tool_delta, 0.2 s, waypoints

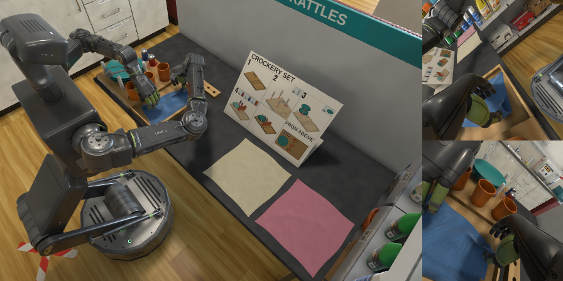R -154 899 941, -1 100 1, -69 -1 72, 41, tips 15 19 125, 21 75 125, 4 75 125, -13 76 122, -27 78 110. L -295 898 830, -4 100 2, -70 -4 72, 41, tips 15 -19 124, 21 -75 126, 4 -75 125, -13 -76 122, -28 -77 109. Base. Camera 1753, 0 82 57, 100 0 0

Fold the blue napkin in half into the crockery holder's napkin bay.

R499499509504500500499t500500500i500500500m500500500r500500500l500500500 L499501509501500500501t500500500i500500500m500500500r500500500l500500500 B500500500
